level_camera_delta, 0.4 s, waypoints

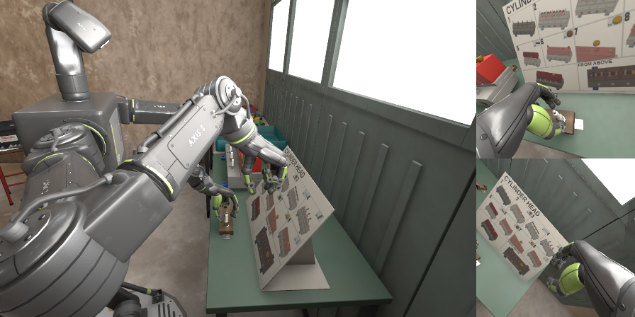R 60 267 452, -1 100 0, 94 1 34, 25, tips 15 27 124, 24 67 126, 6 67 125, -10 40 66, -21 39 60. L -21 524 683, 18 96 -20, -82 3 -57, 34, tips 15 -22 125, 24 -71 125, 6 -72 125, -10 -40 66, -21 -39 59. Base. Camera 1403, 1 40 92, 100 -3 0

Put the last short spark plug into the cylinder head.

R500500500500500500501t500500500i500500500m500501500r500500500l500500500 L497516501500500500488t500493500i500507500m500507500r500500500l501500499 B500500500
